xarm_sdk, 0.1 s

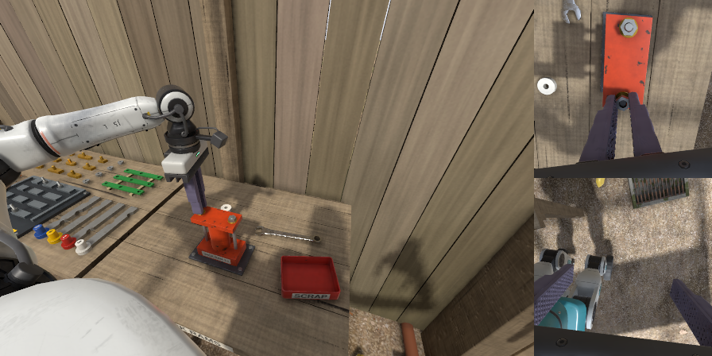R 300 -270 362, 0 0 -100, 0 -100 0, 128. L 351 459 173, 0 -1 -100, -84 -55 0, 16. Base. Camera 138 56 543, 64 53 -56, 64 -77 0
right.set_servo_cartesian([299.7, -269.7, 361.6, -179.9, -0.1, -0.1])
right.set_gripper_position(850)
left.set_servo_cartesian([351.2, 458.8, 172.6, 180.0, -0.3, -56.7])
left.set_gripper_position(106)
base.move(0.0, 0.0, 0.0)

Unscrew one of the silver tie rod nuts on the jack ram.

right.set_servo_cartesian([299.7, -269.8, 361.6, -179.9, 0.0, -0.1])
left.set_servo_cartesian([351.9, 458.0, 172.6, 179.7, -0.3, -35.3])
left.set_gripper_position(206)
